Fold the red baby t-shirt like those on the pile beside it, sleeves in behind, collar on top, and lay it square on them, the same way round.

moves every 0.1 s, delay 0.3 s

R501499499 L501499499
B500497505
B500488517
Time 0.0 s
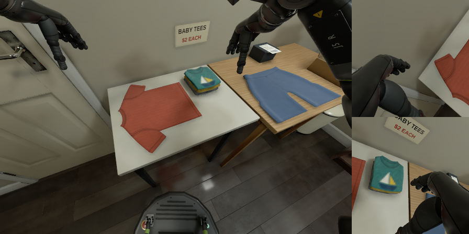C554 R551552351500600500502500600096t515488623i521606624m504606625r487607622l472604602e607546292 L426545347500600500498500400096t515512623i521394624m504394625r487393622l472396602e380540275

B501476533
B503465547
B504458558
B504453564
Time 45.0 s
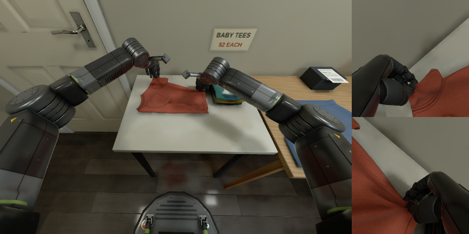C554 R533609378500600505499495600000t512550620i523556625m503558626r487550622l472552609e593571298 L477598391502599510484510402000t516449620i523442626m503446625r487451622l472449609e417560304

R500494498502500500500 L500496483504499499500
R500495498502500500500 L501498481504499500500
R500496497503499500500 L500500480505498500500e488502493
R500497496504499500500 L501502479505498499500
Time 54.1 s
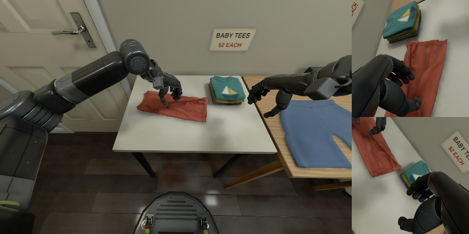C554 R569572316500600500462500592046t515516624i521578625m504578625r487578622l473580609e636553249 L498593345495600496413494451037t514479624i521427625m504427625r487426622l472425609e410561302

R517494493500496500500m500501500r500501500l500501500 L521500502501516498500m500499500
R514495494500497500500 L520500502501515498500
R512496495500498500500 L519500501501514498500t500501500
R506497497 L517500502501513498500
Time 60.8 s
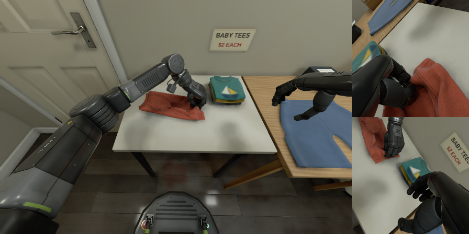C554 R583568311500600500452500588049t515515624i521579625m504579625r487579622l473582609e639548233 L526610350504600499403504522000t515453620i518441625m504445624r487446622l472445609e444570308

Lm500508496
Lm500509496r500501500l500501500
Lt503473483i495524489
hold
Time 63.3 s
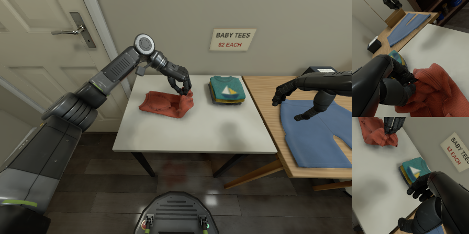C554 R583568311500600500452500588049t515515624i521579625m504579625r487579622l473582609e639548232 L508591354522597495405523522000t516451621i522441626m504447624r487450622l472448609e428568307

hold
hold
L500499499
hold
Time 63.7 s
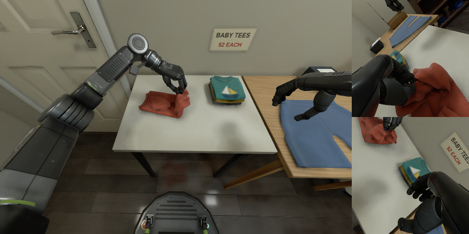C554 R583568311500600500452500588049t515515624i521579625m504579625r487579622l473582609e639548232 L504591355525597494406526522000t516451621i522441626m504447624r487450622l472448609e426569306

hold
L499499499
L496499500500500499500
L492500501499500497500
L489501501499500496500
L487502501499500496500
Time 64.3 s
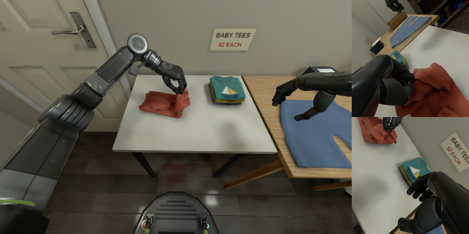C554 R583568311500600500452500588049t515515624i521579625m504579625r487579622l473582609e639548232 L504591355525597494406526522000t516451621i522441626m504447624r487450622l472448609e426569306

L486503502499500495500
L485504503499500495500
L485504503499500495500
L484505502499500494500
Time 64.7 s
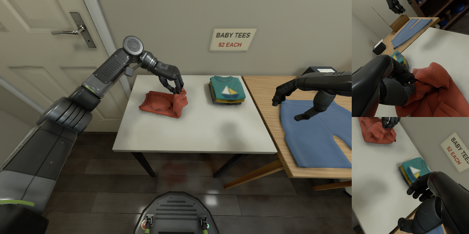C554 R583568311500600500452500588049t515515624i521579625m504579625r487579622l473582609e639548232 L501591355530595493407530521000t516451621i522441626m504447624r487450622l472448609e424571305

L485507502499500494500m500510495
L486507502499500495500r500501500
L487507502499500495500i498526488
L487508502499500495500i498526488
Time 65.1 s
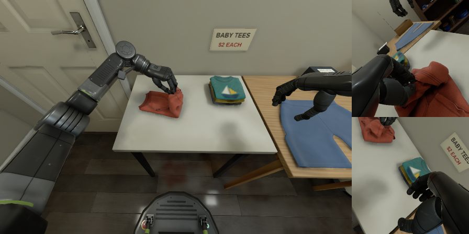C554 R583568311500600500452500588049t515515624i521579625m504579625r487579622l473582609e639548232 L495594357537592491410538521000t516451621i522441626m505447625r487450622l472448609e421574303

L488509501499500496500t505472482
L490508501499500496500
L492506501499500496500l500501500
L494505500
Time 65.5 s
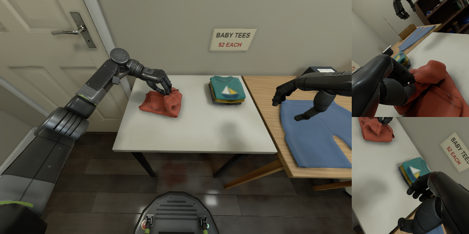C554 R584568311500600500452500588049t515515624i521579625m504579625r487579622l473582609e639548232 L490597358544589490413545520000t515451621i521441626m503447624r487451622l472448609e419577301

L497503499500500499500
hold
hold
hold
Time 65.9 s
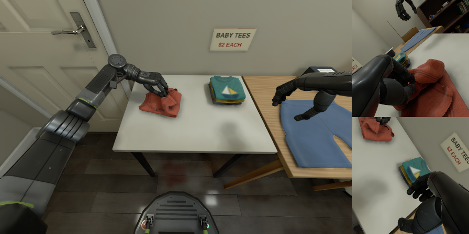C554 R584568311500600500452500588049t515515624i521579625m504579625r487579622l473582609e639548232 L487600359548587489415550519000t516451621i521441626m503447624r487451622l472449609e419579300

hold
L496499500e499495501
L494500500500500501500e498495501
L492500501
L491502500501500502500
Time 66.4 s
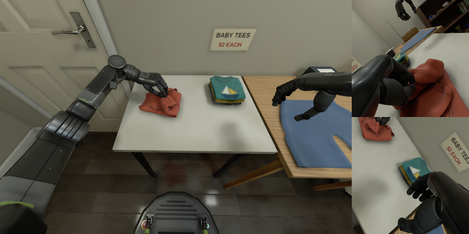C554 R584568311500600500452500588049t515515624i521579625m504579625r487579622l473582609e639548232 L487601359549587489416550519000t516451621i521441626m503447624r487451622l472449609e419579300

R499498499 L490500501501500502500
L490500501501500502500
L491500500500500502500
L493500500500500502500
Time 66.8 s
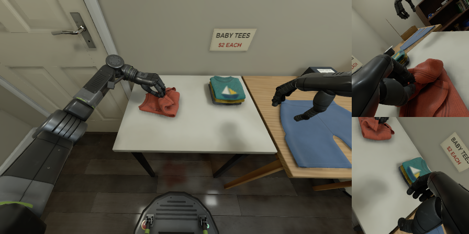C554 R584568311500600500452500588049t515515624i521579625m504579625r487579622l473582609e639548232 L483602359547588490414548519000t516451621i521441626m503447624r487451622l472449609e418578300

L496498500501500505500t503481489i499520491m502506496r500498500l500498500
L499497499502500508500t501498499i499510496m501500499r500494500l500495500
L501496498503500510500t499514504i499500499m501494501r500492500l500490500
L502496497503500510500i498502499m500496501r500493500l500493500
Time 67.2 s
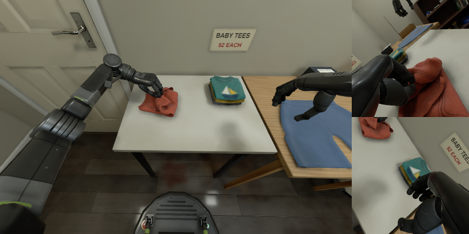C554 R584568311500600500452500588049t515515624i521579625m504579625r487579622l473582609e639548232 L480602360544589490413545520000t516451621i521441626m503447624r487451622l472449609e417577301

L502496498502500510500t499520504i499497499m500492501r500491500l500492500
L502497498502500509500t500509501i500498500m500497500r500496500l501497500
L503498498502501509500t500507500i500494500m500494500r500493500l501493500
L503498498502500510500t500500499i500498500m500499499r500498500l500498500
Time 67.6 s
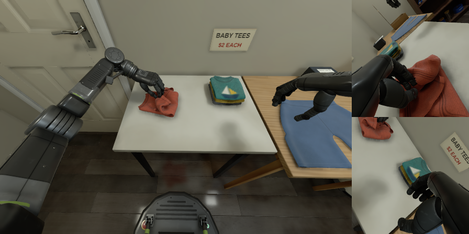C554 R584568311500600500452500588049t515515624i521579625m504579625r487579622l473582609e639548232 L480601360530595493407531521005t515462624i521442625m504442625r487443622l472440609e416574301

L503498497503500511500t500503500i500495500m500495500r500495500l500494500
L503498497503500511500t500501500i500498500m500498500r500498500l500498500
L504499497503500512500t500504500i500495500m500495500r500495500l500495500e504488505
L506500497503500512500t500502500i500498500m500498500r500498500l500498500e506487505
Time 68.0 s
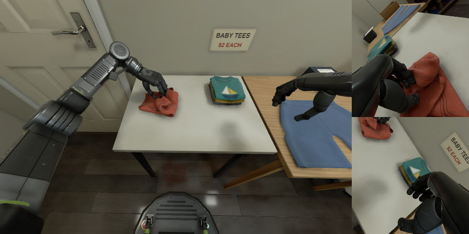C554 R584568311500600500452500588049t515515624i521579625m504579625r487579622l473582609e639548232 L481601359516599496404516522018t515470624i521437625m504437625r487436622l472435609e417571303

L507500497503500512500t500504500i500495500m500496500r500496500l500496500
L507500496503500512500i500498500m500498500r500498500
L508501496503500513500t500504500i500496500m500496500r500496500l500496500
L507501496503500512500
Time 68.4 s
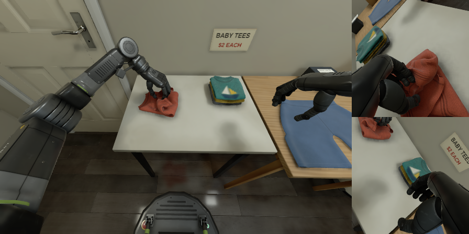C554 R584568311500600500452500588049t515515624i521579625m504579625r487579622l473582609e639548232 L483601359498600500403498522025t515473624i521433625m504433625r487432622l472431609e419566304

L505501497502500507500
hold
hold
hold
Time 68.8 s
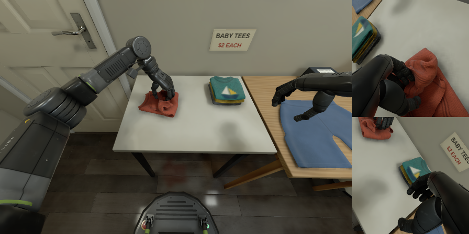C554 R584568311500600500452500588049t515515624i521579625m504579625r487579622l473582609e639548232 L486602358480598504405480522033t515477624i521429625m504429625r487429622l472427609e423563307

hold
L496500499
L492500499
L490500499
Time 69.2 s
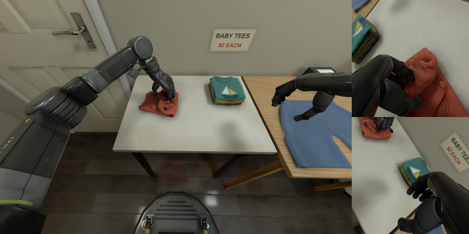C554 R583568311500600500452500588049t515515624i521579625m504579625r487579622l473582609e639548232 L486602358480598505405479522033t515477624i521429625m504428625r487428622l472426609e423562307

L491500500
L491500500
L491499500
L491499500
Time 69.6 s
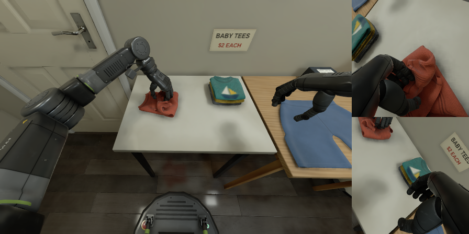C554 R583568311500600500452500588049t515515624i521579625m504579625r487579622l473582609e639548232 L483603358480598505405479522034t515477624i521429625m504428625r487428622l472426609e422563306

L491499500
L491499500
L491499500
L491499500
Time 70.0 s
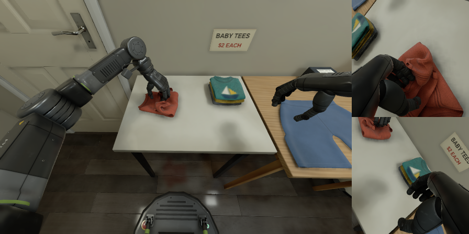C554 R583568311500600500452500588049t515515624i521579625m504579625r487579622l473582609e639548232 L479603358480598505405479522034t515477624i521429625m504428625r487428622l472426609e420563306

L491499500
L490499501
L491499501
L494499500
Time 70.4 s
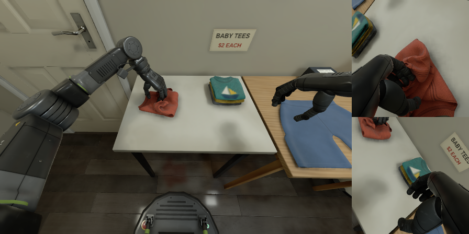C554 R584568311500600500452500588049t515515624i521579625m504579625r487579622l473582609e639548232 L476603359480598505405479522034t515477624i521429625m504428625r487428622l472426609e418563305

hold
hold
hold
L496499499
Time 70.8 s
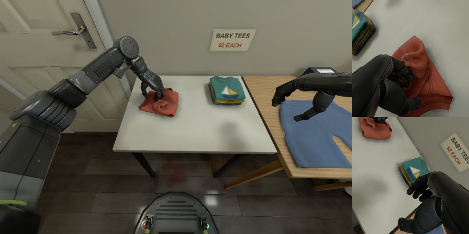C554 R584568311500600500452500588049t515515624i521579625m504579625r487579622l473582609e639548232 L473603359480598505405479522034t515477624i521429625m504428625r487428622l472426609e416563304

L493500499
L490500498
L490500498
L490500499
L491500499
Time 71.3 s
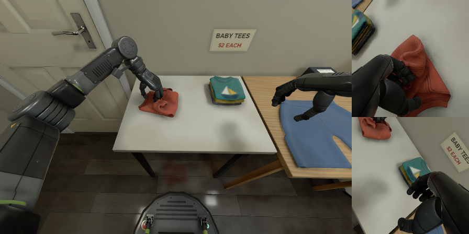C554 R584568311500600500452500588049t515515624i521579625m504579625r487579622l473582609e639548232 L472603359480598505405479522034t515477624i521429625m504428625r487428622l472426609e415563304

L491500498
L491499498
L490499498
L490500498
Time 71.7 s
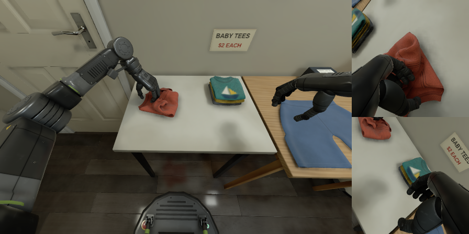C554 R584568311500600500452500588049t515515624i521579625m504579625r487579622l473582609e639548232 L468604359480598505405479522034t515477624i521429625m504428625r487428622l472426609e413564303

L490500498e494497498
L490499498
L490499498
L491500497
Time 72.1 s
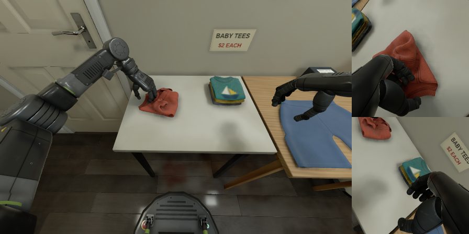C554 R584568311500600500452500588049t515515624i521579625m504579625r487579622l473582609e639548232 L464604358480598505405479522034t515477624i521429625m504428625r487428622l472426609e411564302

L491500498
L492498498
L493496498
L494493498
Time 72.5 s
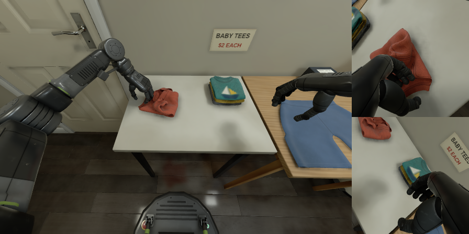C554 R584568311500600500452500588049t515515624i521579625m504579625r487579622l473582609e639548232 L460604358480598505405479522034t515477624i521429625m504428625r487428622l472426609e408563300

L494489499
L495486499
L495483499
L496483499
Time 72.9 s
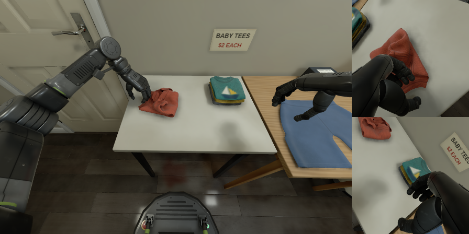C554 R584568311500600500452500588049t515515624i521579625m504579625r487579622l473582609e639548232 L458602357480598505405479522034t515477624i521429625m504428625r487428622l472426609e406563299

L497488499
hold
hold
hold
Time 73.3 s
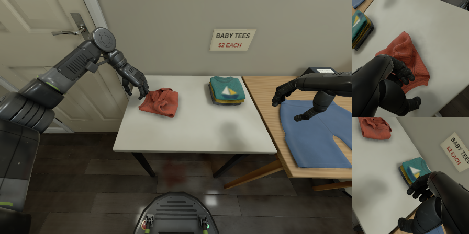C554 R584568311500600500452500588049t515515624i521579625m504579625r487579622l473582609e639548232 L456596357480598505405479522034t515477624i521429625m504428625r487428622l472426609e405560299

L504496498500500501500t500502500i500498500m500499500r500499500l500498500
L508493497500499502500t500503500m500498500r500498500
L512491496500498503500t500504500i500497500m500497500r500497500l500497500
L514491496501497504500
L517490495501497504500t500504500i500496500m500496500r500496500l500496500
